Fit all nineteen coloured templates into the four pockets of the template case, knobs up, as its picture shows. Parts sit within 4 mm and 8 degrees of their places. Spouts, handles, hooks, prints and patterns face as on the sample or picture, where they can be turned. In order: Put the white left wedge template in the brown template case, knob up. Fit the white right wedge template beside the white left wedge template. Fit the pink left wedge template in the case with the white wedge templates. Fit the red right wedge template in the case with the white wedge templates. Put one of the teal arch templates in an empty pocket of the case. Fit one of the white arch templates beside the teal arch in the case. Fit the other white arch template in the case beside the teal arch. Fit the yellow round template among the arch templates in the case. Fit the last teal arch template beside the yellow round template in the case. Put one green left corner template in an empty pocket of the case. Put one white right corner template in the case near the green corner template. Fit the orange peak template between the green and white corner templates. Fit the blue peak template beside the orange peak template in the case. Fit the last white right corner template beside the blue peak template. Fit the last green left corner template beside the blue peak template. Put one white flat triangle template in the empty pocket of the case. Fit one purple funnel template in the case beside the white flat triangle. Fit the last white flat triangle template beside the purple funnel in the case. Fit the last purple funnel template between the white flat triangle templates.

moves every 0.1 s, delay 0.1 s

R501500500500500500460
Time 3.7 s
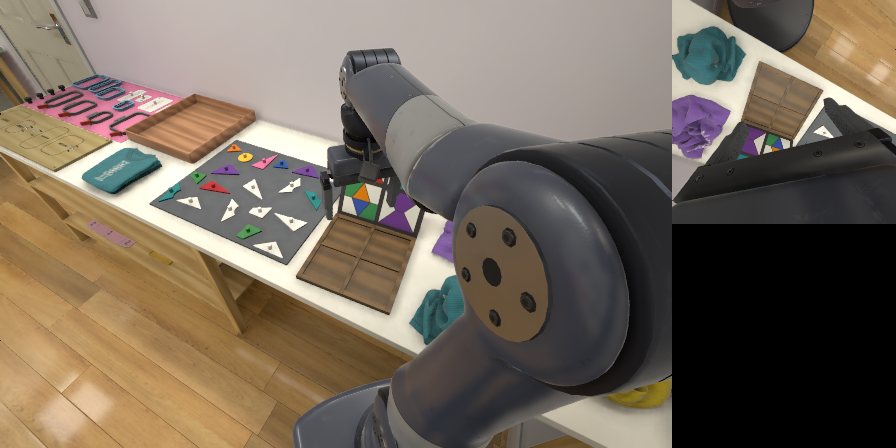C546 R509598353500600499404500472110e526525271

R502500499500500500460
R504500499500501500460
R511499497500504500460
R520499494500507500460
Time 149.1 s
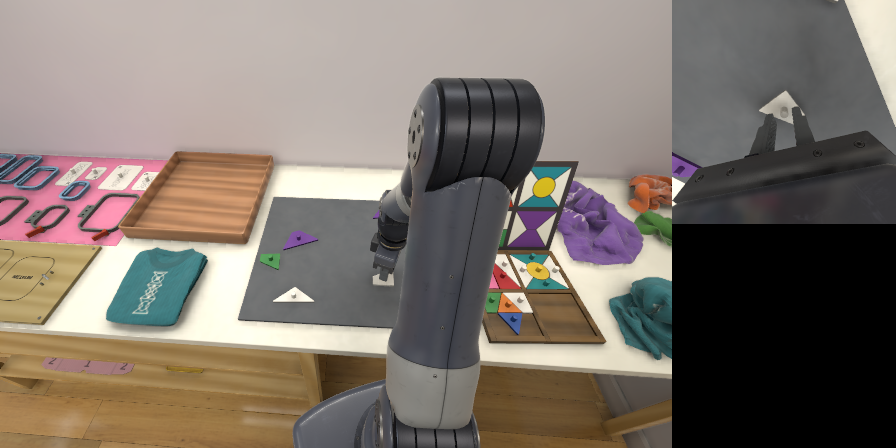C547 R529664361500600500459499409025e528536312

R500509499
R500504500
hold
hold
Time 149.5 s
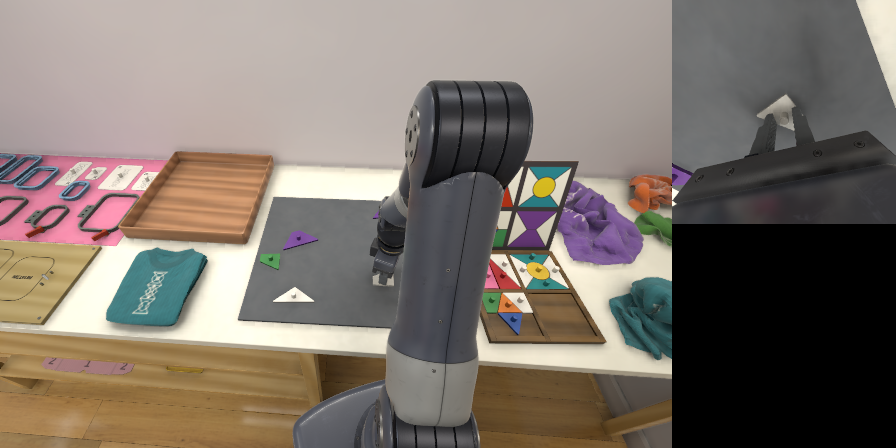C547 R529668361500600500459500409025e528538316

R500499499500499500475
hold
hold
hold
hold
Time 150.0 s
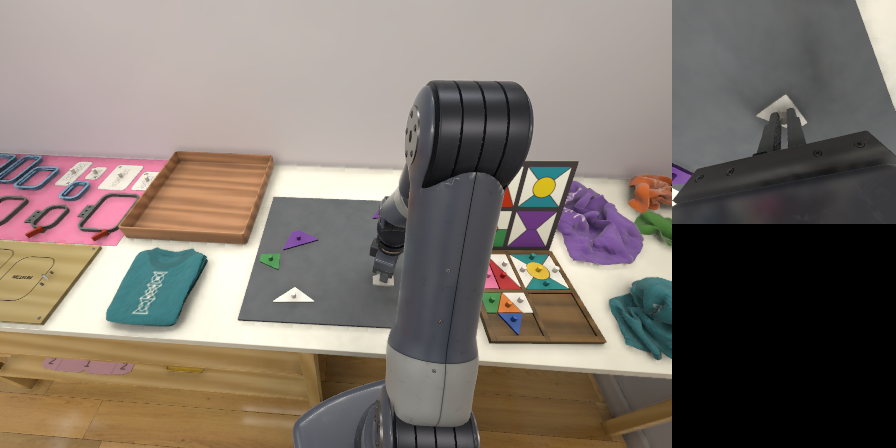C547 R529668361500600500460500408010e528538315

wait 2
R501495500
R501489499500501500500
R505483497500504500500
R512480494500508500500
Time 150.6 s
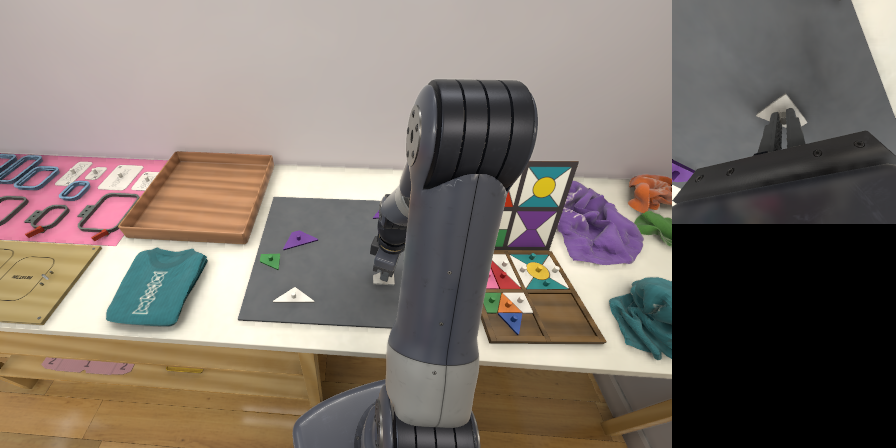C547 R529665361500600500459500409010e528537314

R525482488500516500500
R537486481500524500500
R545493477500530500500
R550498475500534499500
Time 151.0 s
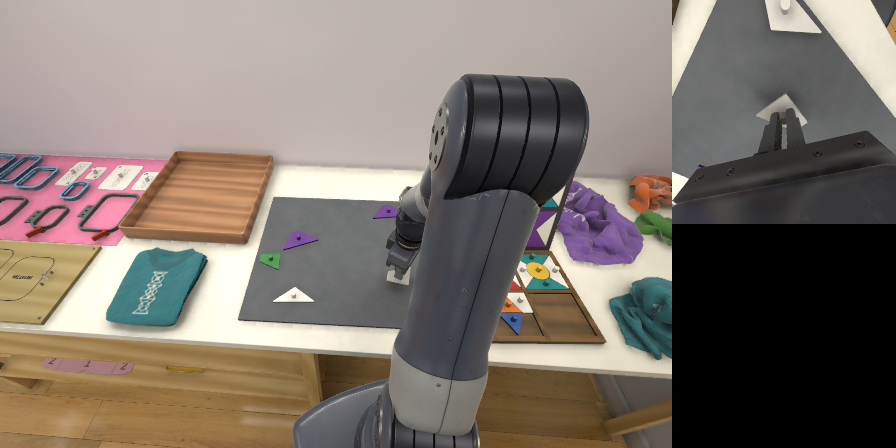C547 R539658356499600500439500421010e532532304

R553500473500536499500
R552500473500535500500
R554500473500536500500
R553500474499536499500
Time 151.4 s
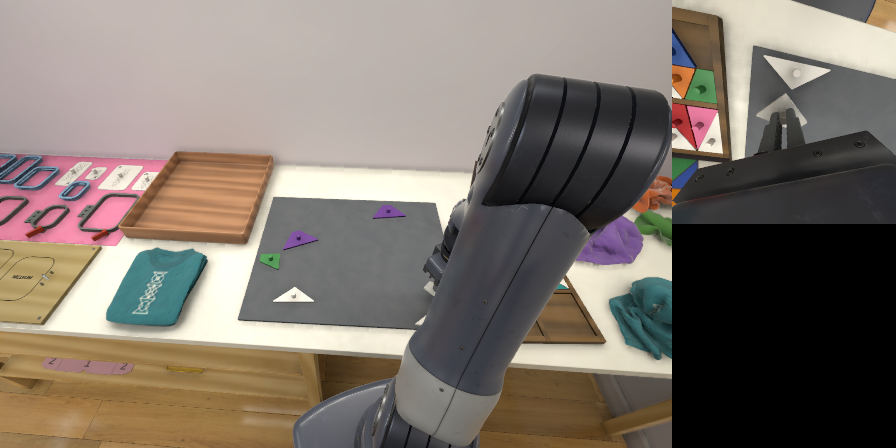C546 R564657343499600501405499469010e542531298

R552500474499535499500
R549501475499533499500
R541504479500528499500
R529507485500520499500
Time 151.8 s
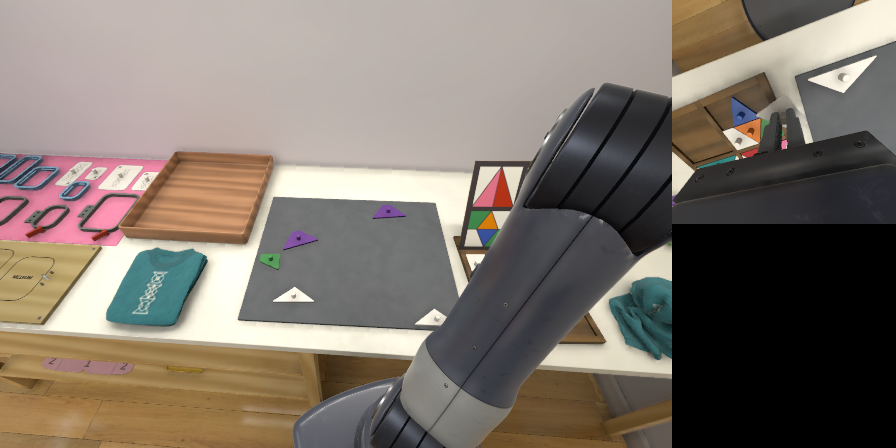C546 R586658333499600500402499520010e551533295

R517511492500511499500
R508515497500504500500
R502513499500501500500
R500510500
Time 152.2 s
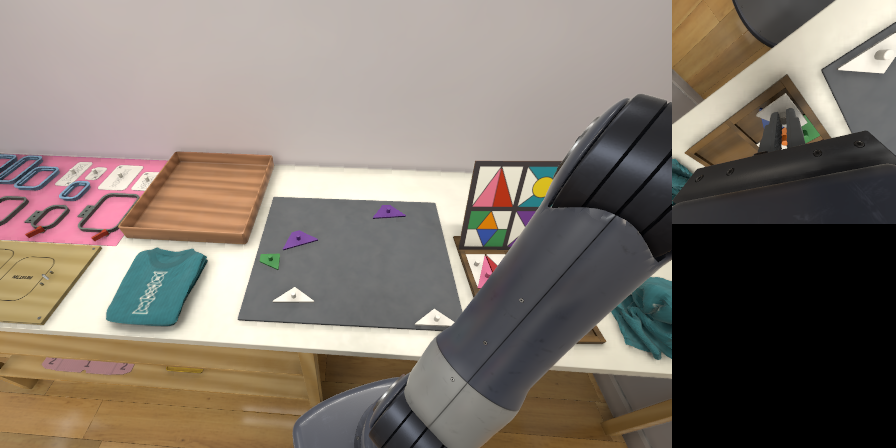C546 R593662330500600500406500534010e556535297

hold
hold
hold
hold
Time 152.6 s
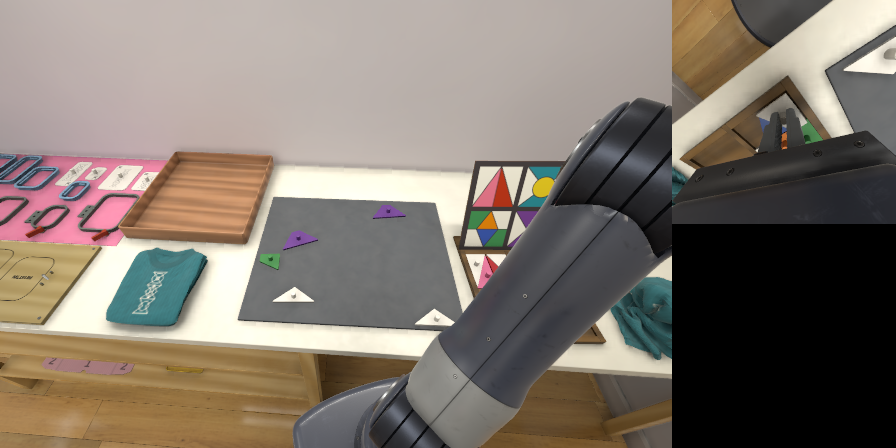C546 R593665330500600500406500534010e557536298

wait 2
R500501500
R499503500
R499504500
R500505500
R500504499
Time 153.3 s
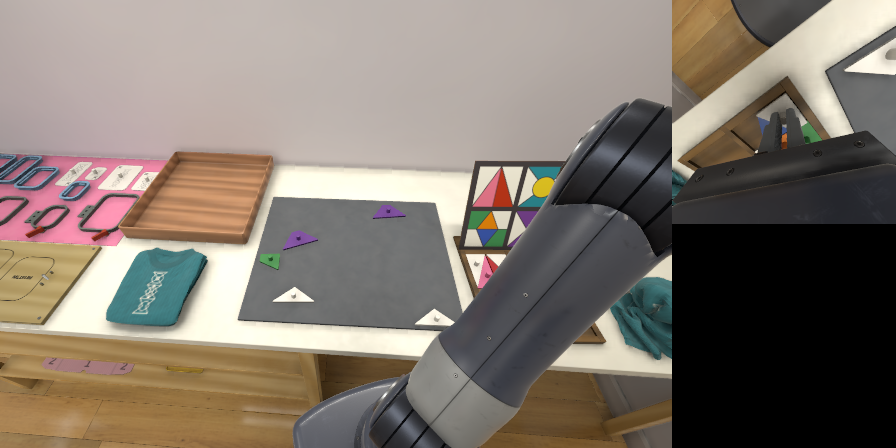C546 R592666330500600500406500534010e558536299

R500503499
R499502500
R500502500
R500501500
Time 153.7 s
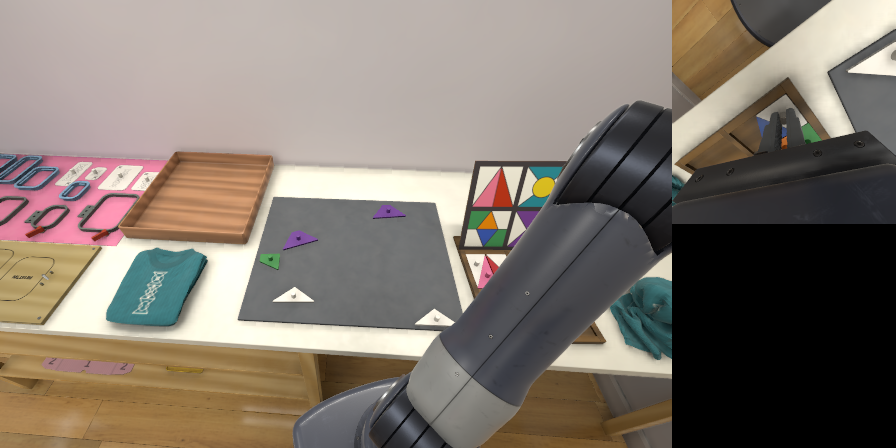C546 R592668330500600500406500534010e559537300

hold
hold
R500501500500500500515
hold
hold
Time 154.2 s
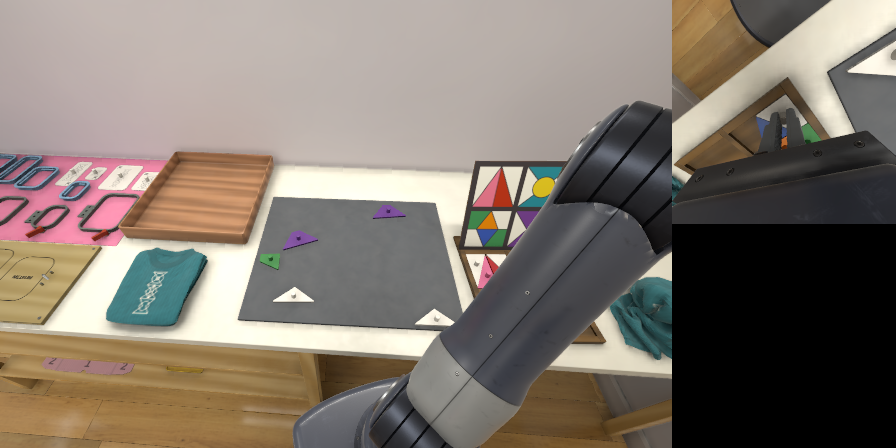C546 R593668330500600500406500534015e559537300

hold
hold
hold
R500497500
R500493500
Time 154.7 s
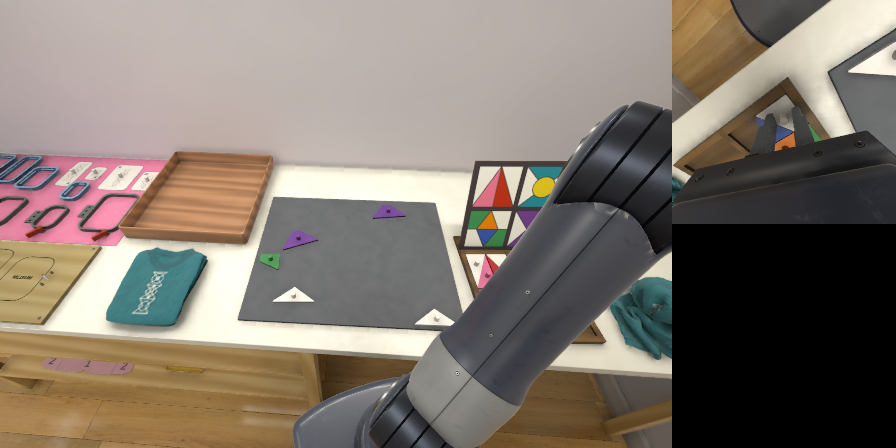C546 R592668330500600500406500534025e559537300

R497489501500499500500
R492485502500498500500
R483484505500494500500
R471487509500489500500
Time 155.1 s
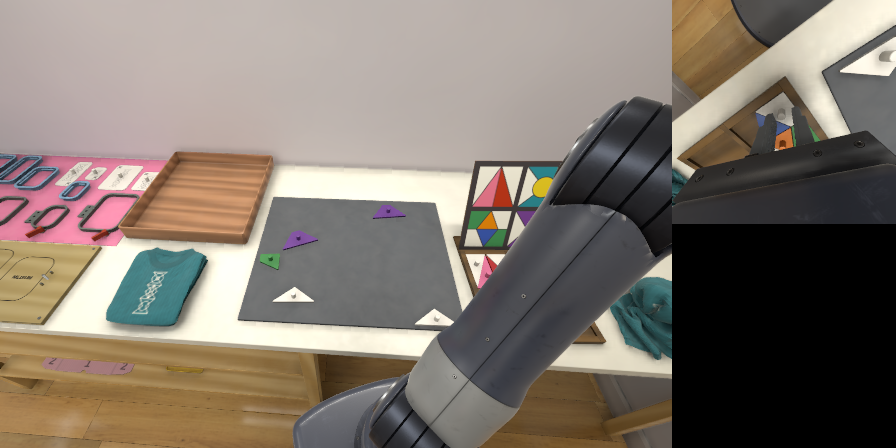C546 R590662330500600500405500532025e553534297

R461492513500486500500
R455497515500484500500
R452500516500483500500
R451500517500482500500
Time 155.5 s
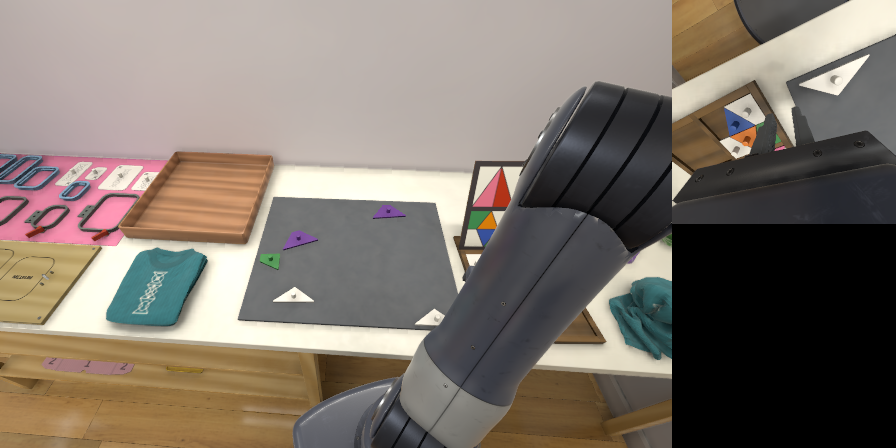C546 R575660335500600500401500513025e546532296

R450500517500482501500
R451501516500482501500
R452501516500482501500
R450501517500481501500
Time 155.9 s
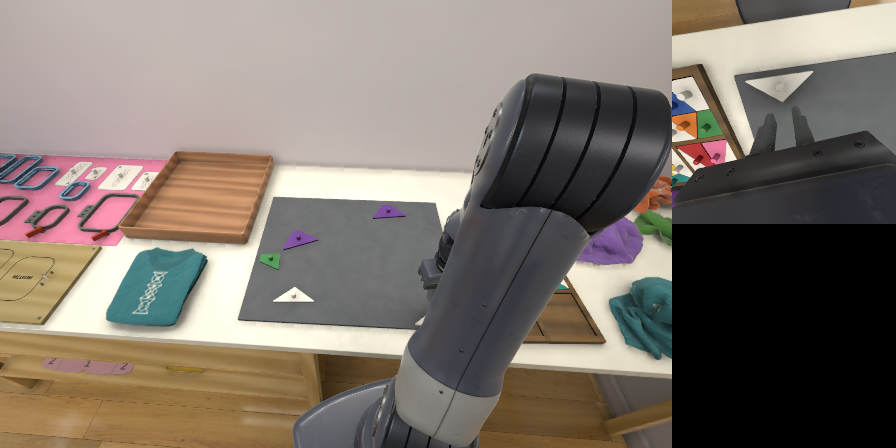C546 R554660342501600500401500486025e537531299

R451501517500482501500
R451501517501482501500
R451501516501482501500
R450501517500482501500
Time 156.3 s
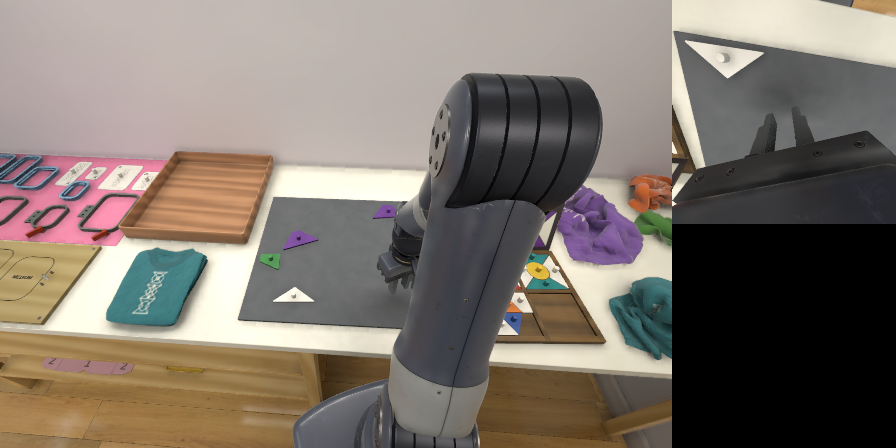C546 R529660351500600500410500456025e526532303

R451501517500482500500
R450501517500482500500
R451501516500482501500
R451501517500482501500
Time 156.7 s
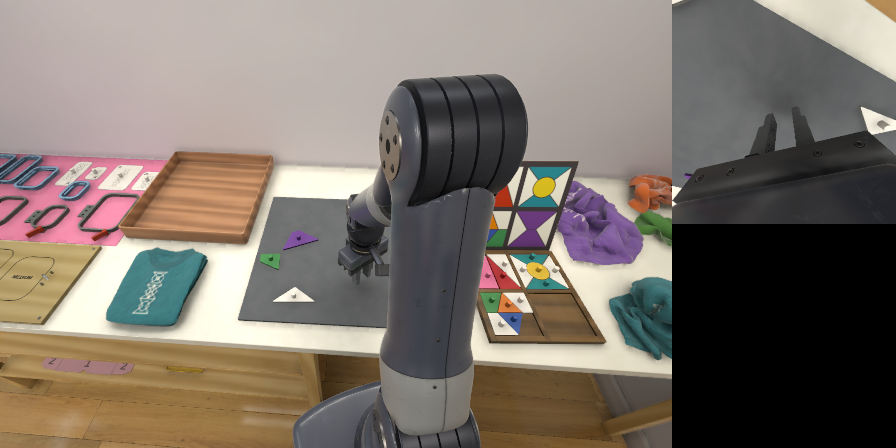C546 R510661357501600500423501436025e519534307

R451501517500482501500
R450501516500482501500
R452500516500482501500
R451500517500482501500
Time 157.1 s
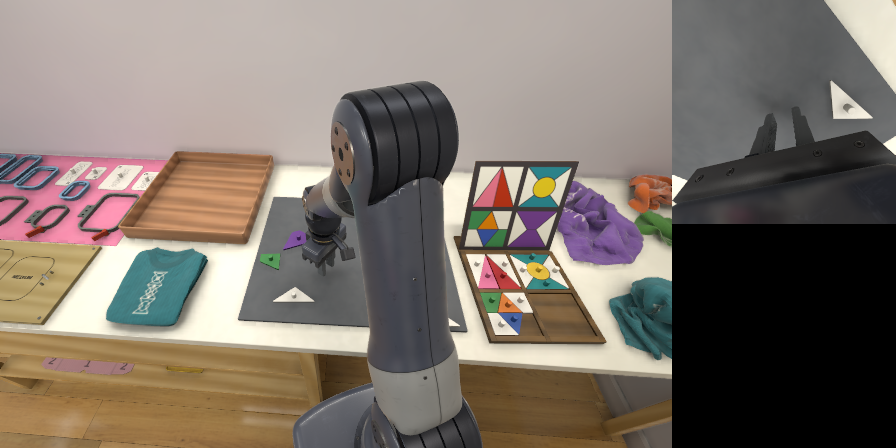C547 R486661365500600500447500415025e506539314

R451500517500482501500
R452500516501482500500
R456500514501483500500
R462501512500486501500
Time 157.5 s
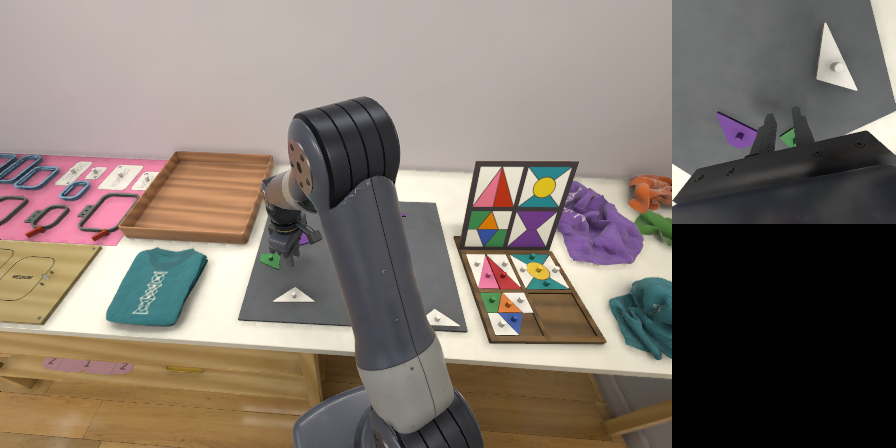C547 R464661372501600500472500404025e495546319

R472500509500490501500
R483500506500493501500
R492499503
R498499501500499500500
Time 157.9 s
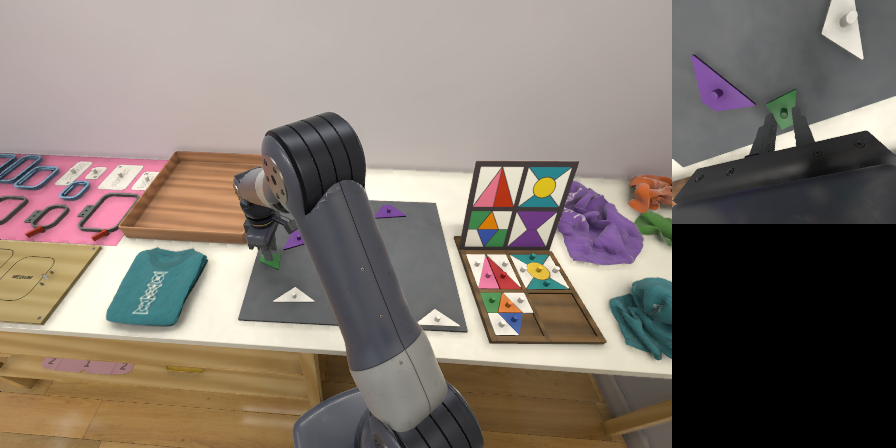C547 R453662376500600499486499401025e491550322

R500499499
hold
hold
R501499500
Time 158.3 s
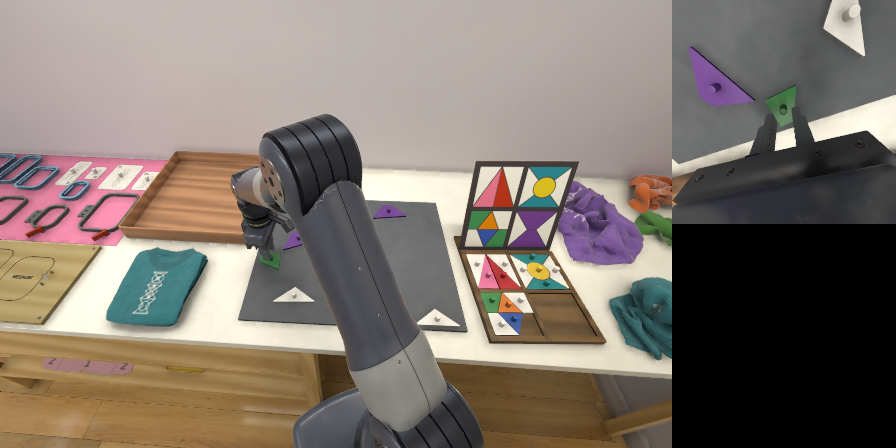C547 R453662376500600499487499401025e491550321

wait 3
R502503500
R502509500
R502512500
R501512499
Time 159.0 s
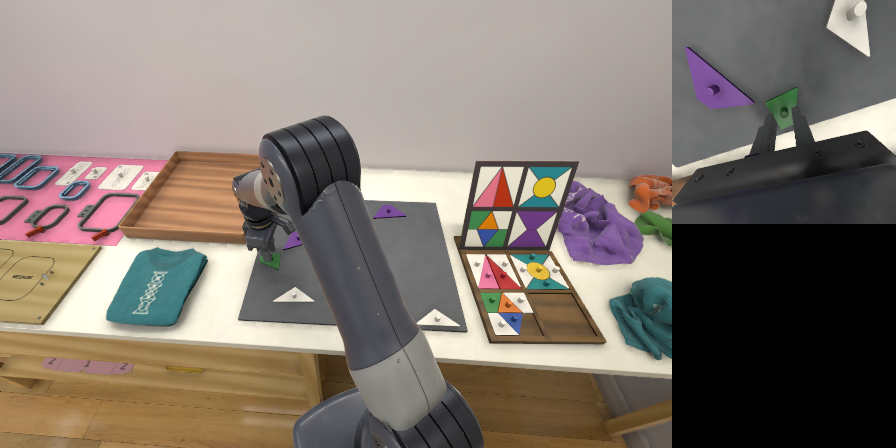C547 R453665376500600499487499401025e490552323

R501509499
R501504499
hold
hold
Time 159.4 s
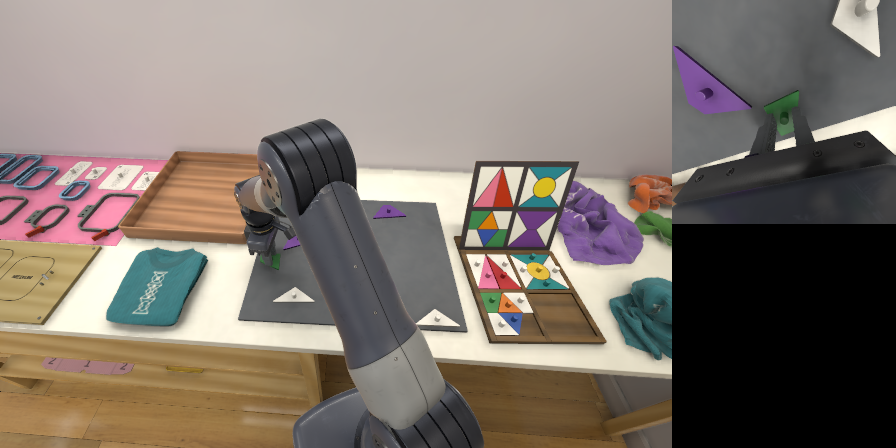C547 R453668376500600499487499401025e489553324

hold
R501499500500500500475
hold
hold
hold
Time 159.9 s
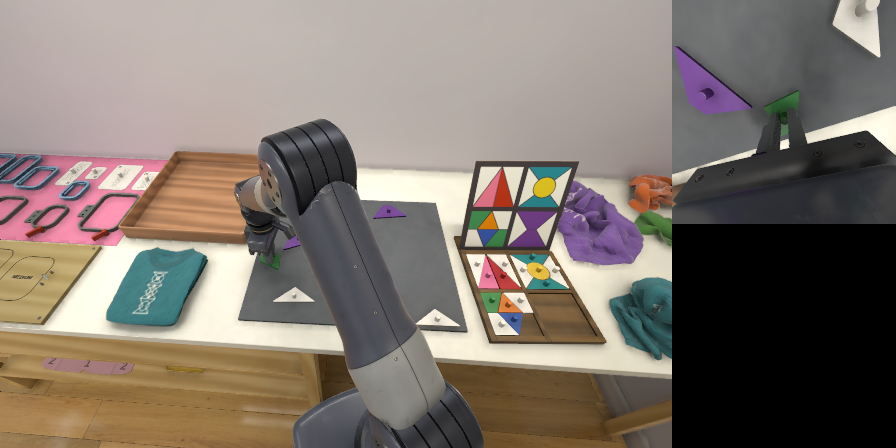C547 R453668376500600499487499401011e489553324

hold
hold
R501496499
R501492499
R503486499501501501500
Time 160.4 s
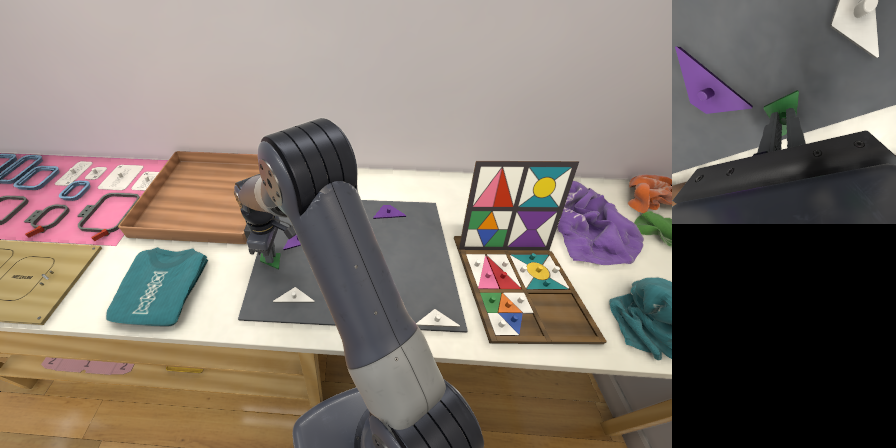C547 R453666376500600499487499401010e490552323

R508480497501502501500
R519479494500505500500
R531484490500509500500
R542490487500512500500
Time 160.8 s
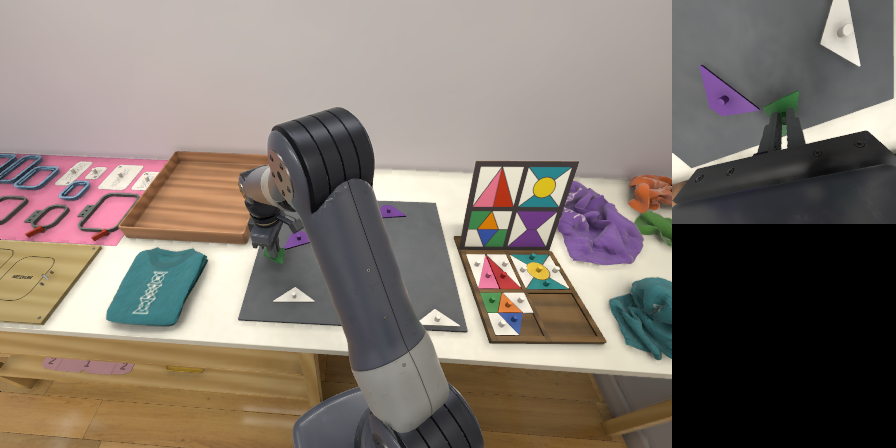C547 R461659374500600500479500402010e496546318

R550495485500514500500
R552499484499515500500
R554500484499516500500
R553499484500515499500
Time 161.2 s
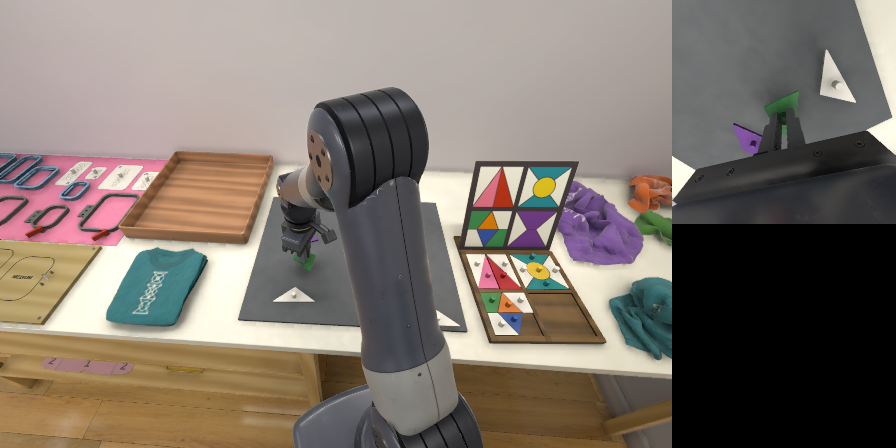C547 R483658367499600500457499410010e508538313

R553499484500515499500
R552500484500515499500
R553500484500516499500
R553500484500516500500
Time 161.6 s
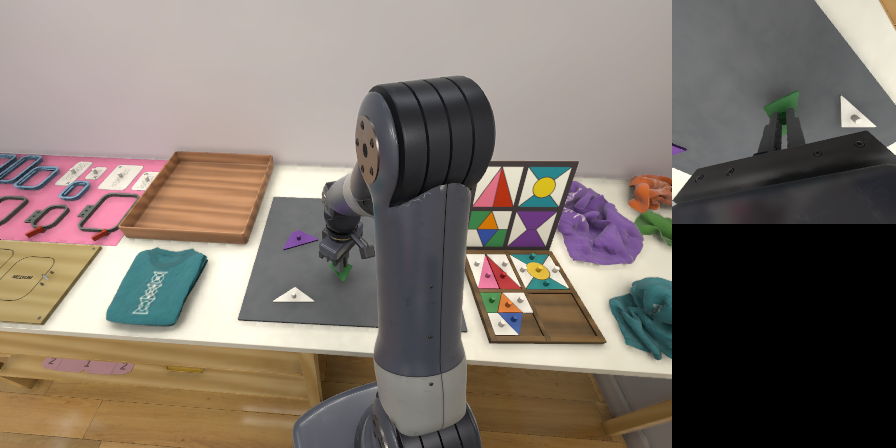C547 R503658361500600500439500420010e516535309

R553500484500515500500
R552499484500515499500
R553499484499515499500
R553500485500515499500
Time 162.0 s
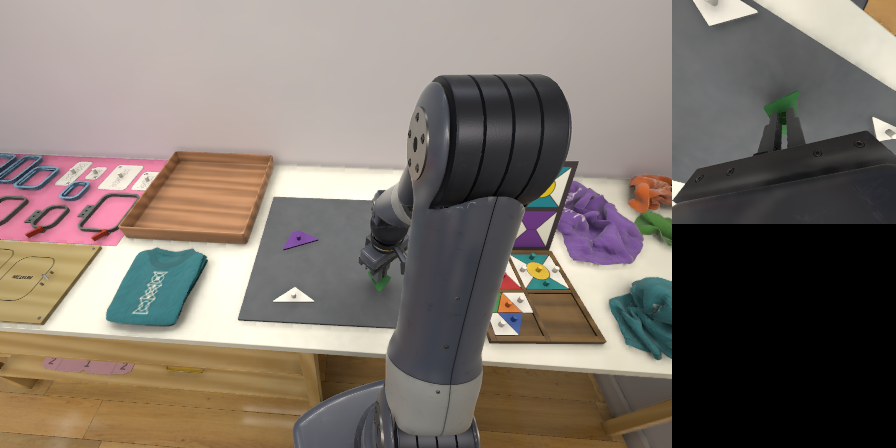C546 R527658354499600500422500437010e525532303

R553500484500516499500
R553499484500516499500
R553500484499515499500
R553500485499515500500
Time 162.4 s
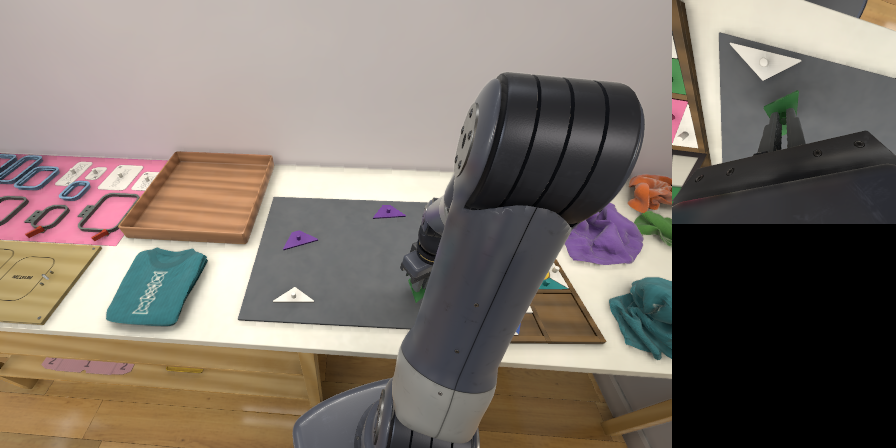C546 R550658347500600500409500458010e534531299

R553500485500515500500
R553500484500515499500
R554500484500515499500
R554499485500515499500
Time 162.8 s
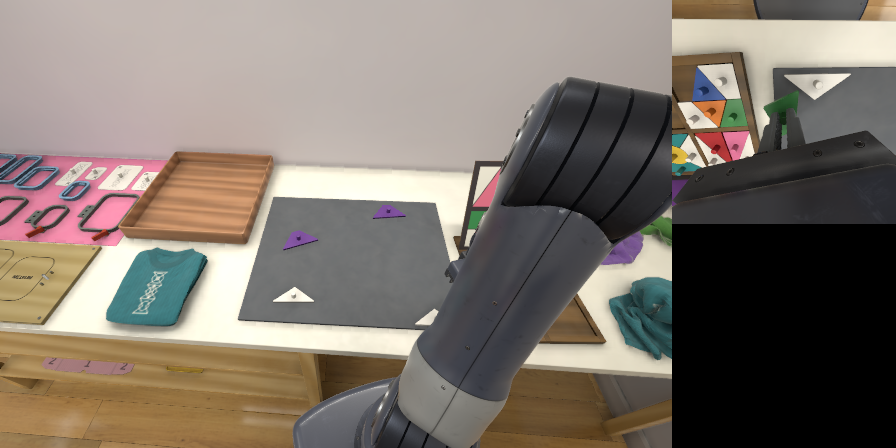C546 R573658340499600500402499480010e543531298

R554499485499516499500
R552500485499515499500
R552500485500515499500
R545502487500513499500
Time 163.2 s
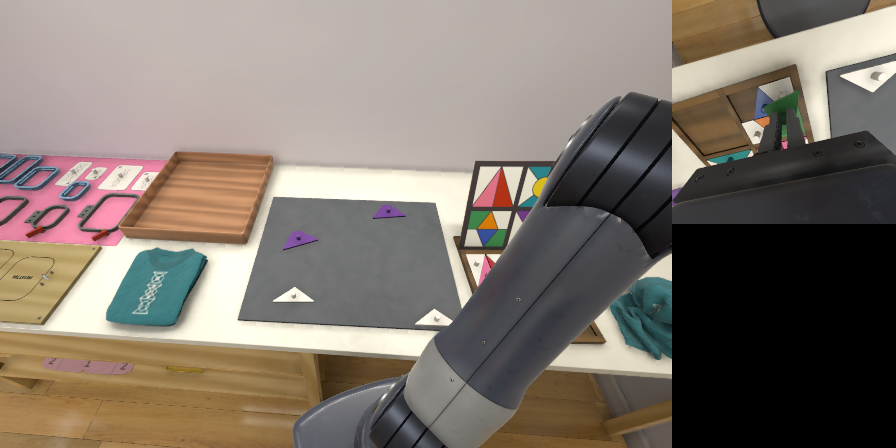C546 R598658333499600500400499506010e557535296

R536505490500510499500
R522509494499506500500
R511513497499503500500
R504513499500501499500
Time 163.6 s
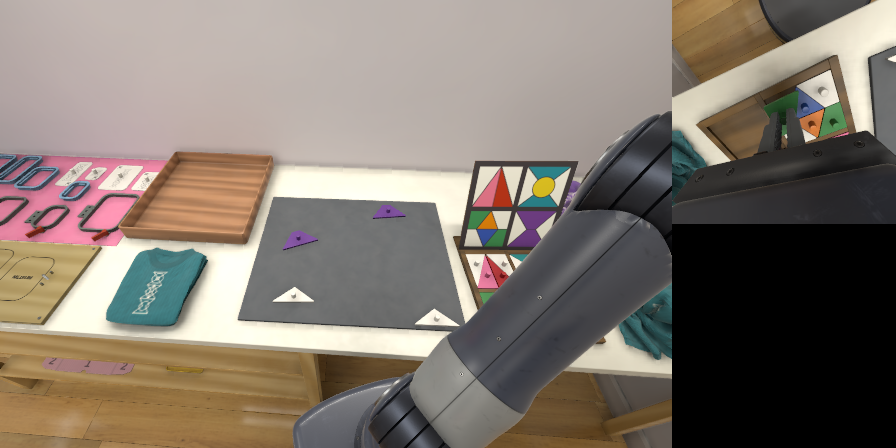C546 R609661329499600500401499517010e563538297

R500510500
R499507500
hold
hold
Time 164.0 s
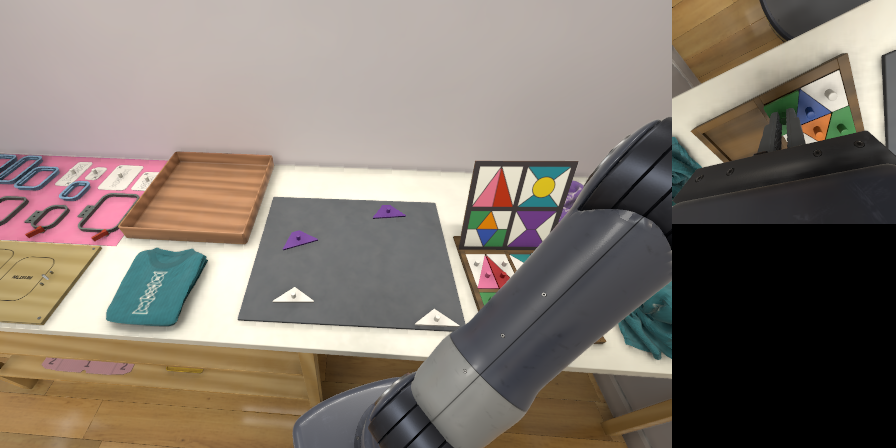C546 R609665329500600500401500517010e566540299

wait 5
R500500500
R499501500500501500500
R499503500
R499504500
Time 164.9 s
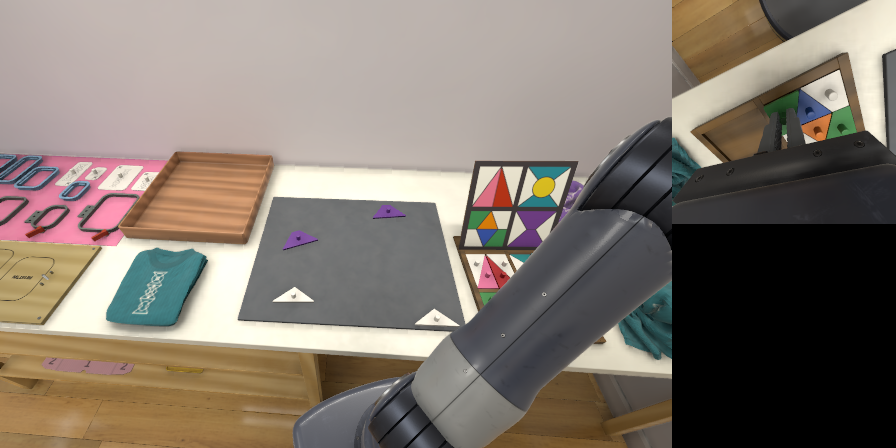C546 R609666329500600500402500518010e567540299

R500504500
R500503500
R500503500
hold
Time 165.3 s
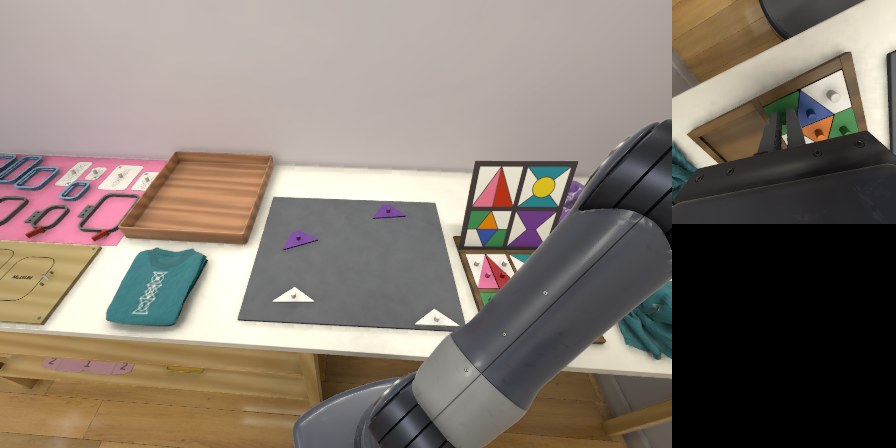C546 R609667329500600500402500518010e567541300

R499501500
hold
hold
R500500500500500500515
hold
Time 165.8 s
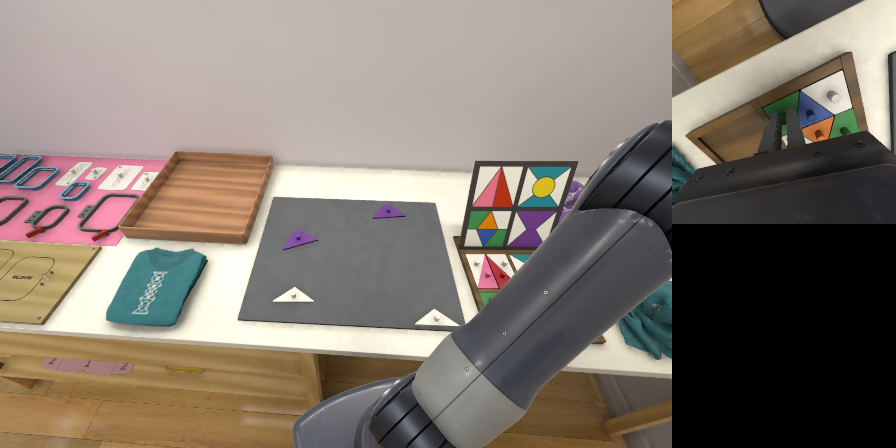C546 R609668330500600500402500518010e568541300

hold
hold
R499498500
R499495500
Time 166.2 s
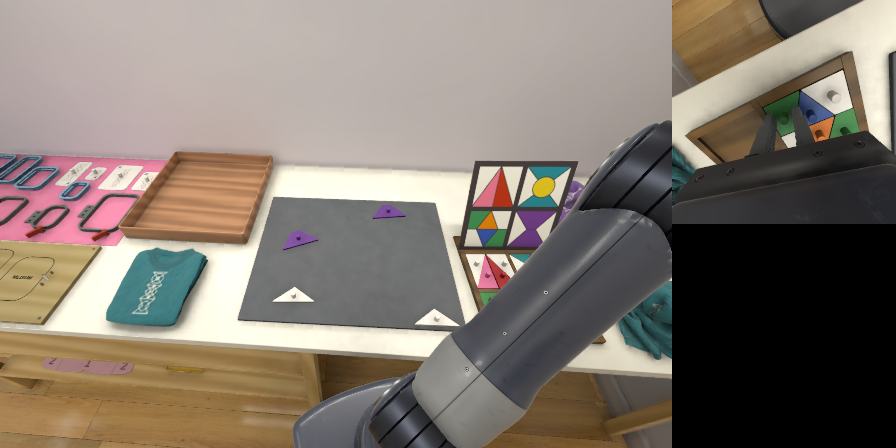C546 R609668330500600500402500518025e568541300

R499491500
R495486500500499500500
R489483500500498500500
R477484501500496500500
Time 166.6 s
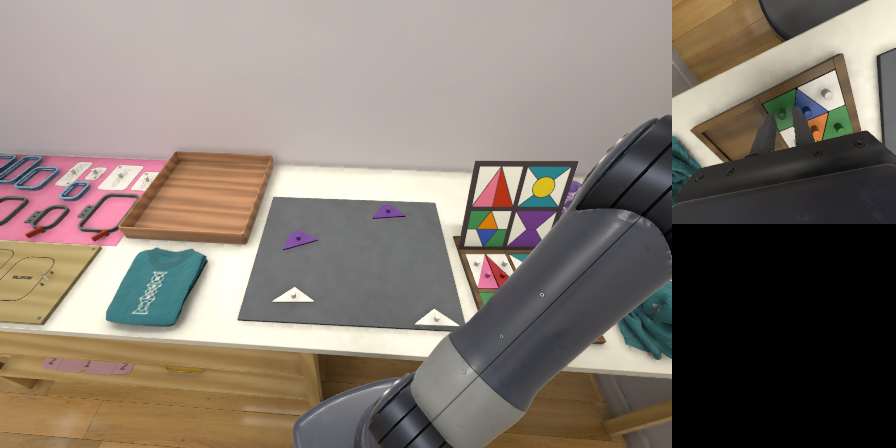C546 R607662330500600500401500516025e563538298

R466489502500494501500
R457494503500493501500
R452499503500492500500
R450501503500492500500
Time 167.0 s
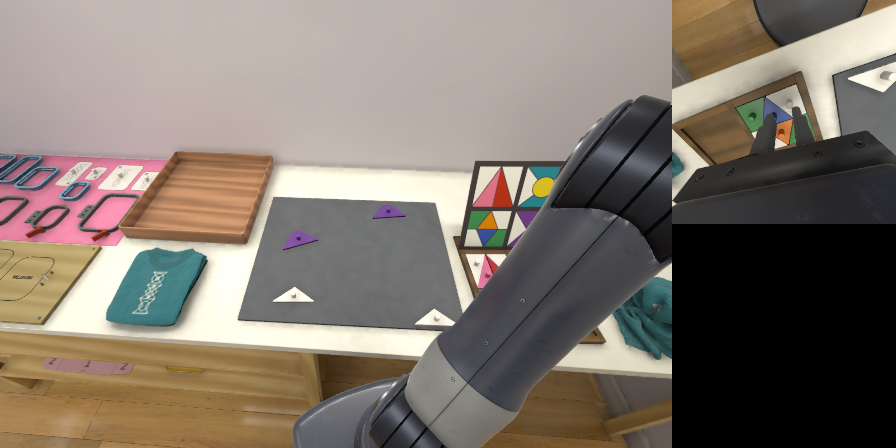C546 R592659331500600500400500508025e555534296

R450501503500492500500
R451502503500492501500
R453503503501492501500
R458502503501492501500
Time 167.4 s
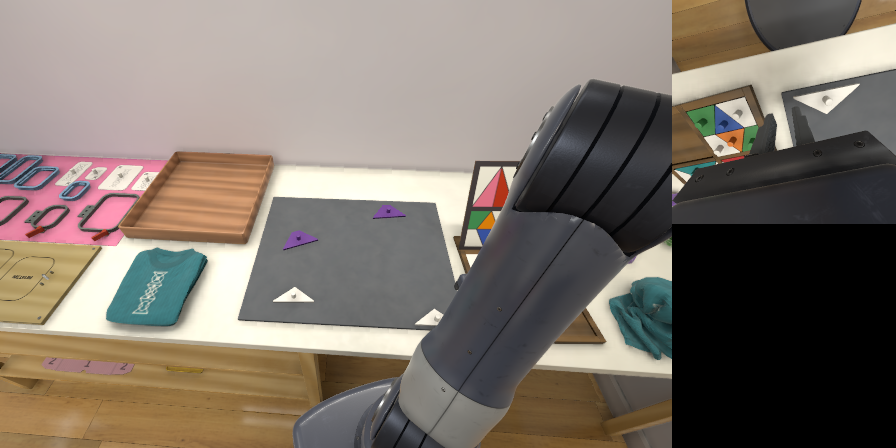C546 R571660332500600499400500495025e545531294

R465502503500494501500
R476502502500496500500
R486502501
R494501500500499501500
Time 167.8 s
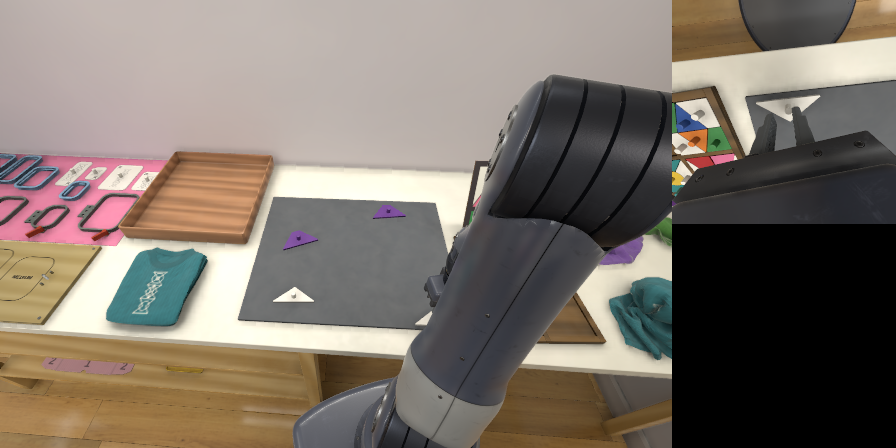C546 R557661333501600500401501487025e538529294

hold
hold
hold
hold
R500504500
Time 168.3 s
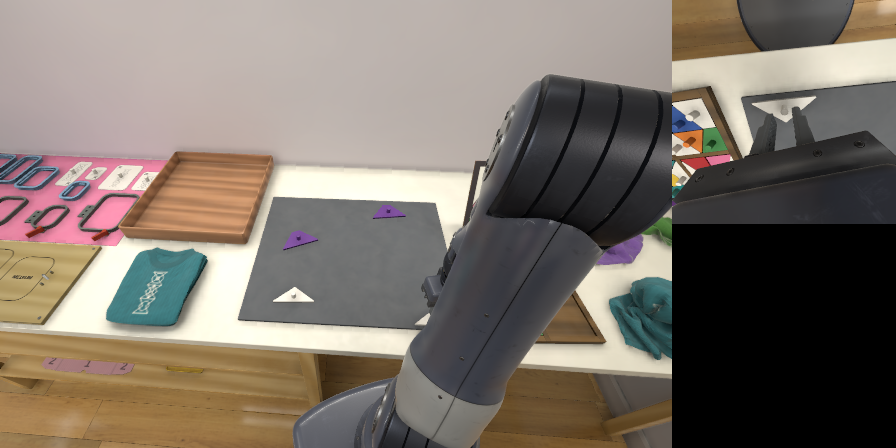C546 R556661333500600500401500487025e538529294

R500510500
R500514500
R500514500
R500510500
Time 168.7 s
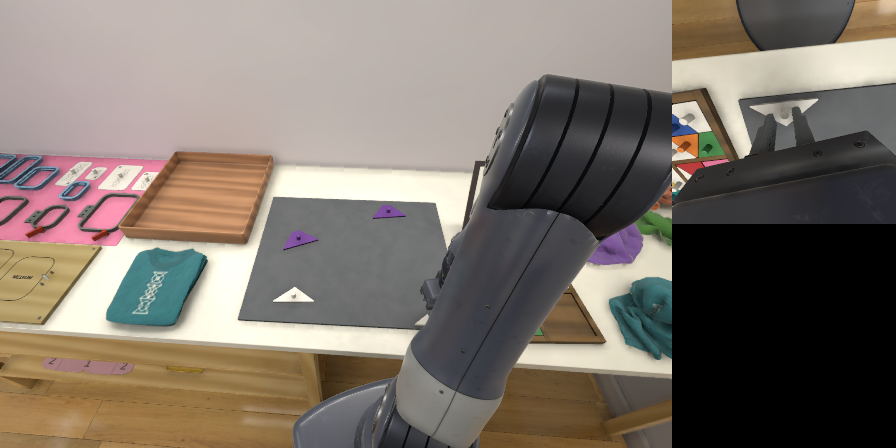C546 R556665333500600500401500487025e540531298

R500504500
hold
hold
R500500500500500500475
hold
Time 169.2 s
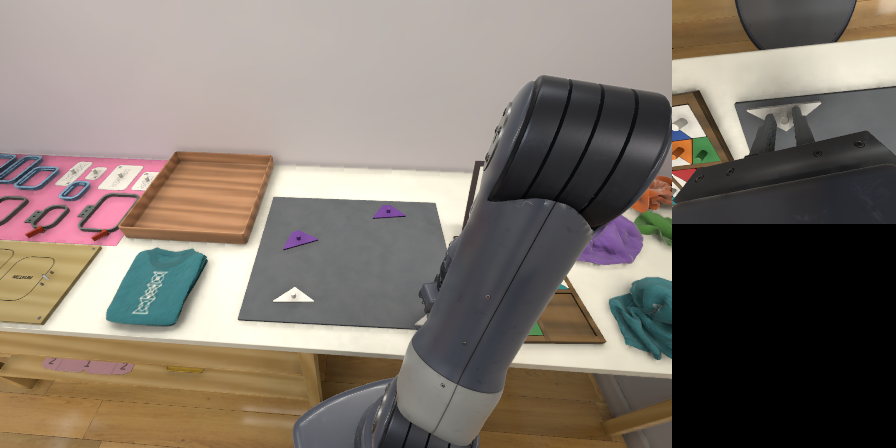C546 R556668333500600500401500487025e541532301

hold
hold
hold
hold
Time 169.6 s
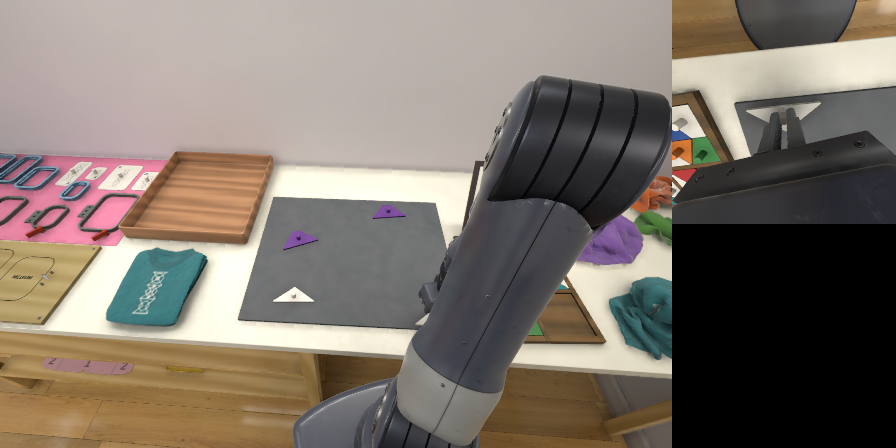C546 R556668333500600500401499487010e541532301

R500498499
R500494499
R501489500
R505483500500504500500
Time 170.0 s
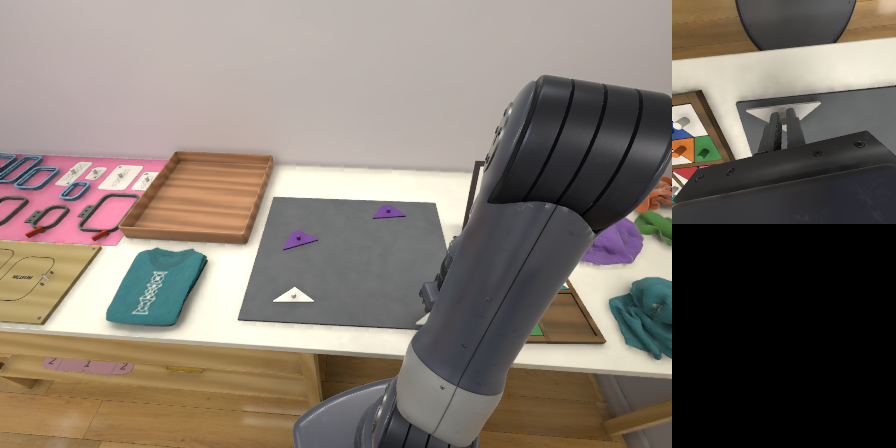C546 R556666333500600500401499487010e541532300

R512480500500508500500
R525482501500516500500
R537486503500525500500
R547493503500532500500
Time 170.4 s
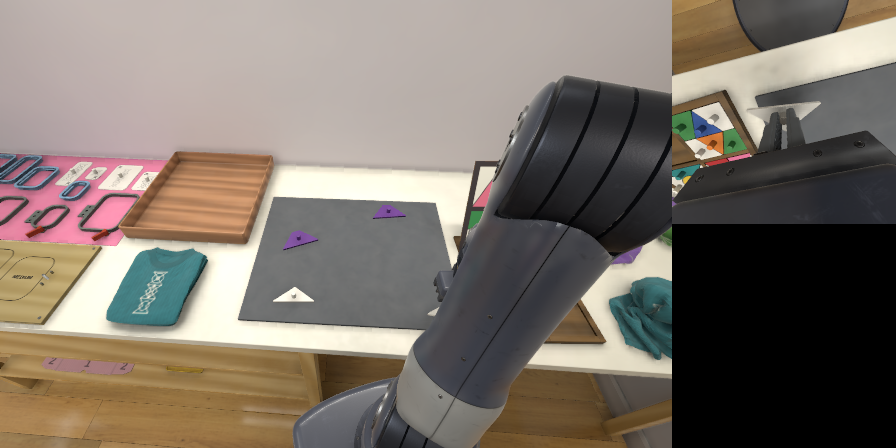C546 R565658333499600500400499505010e540529293

R552498503500535499500
R553500502500535499500
R554500503500536500500
R554500503500536500500
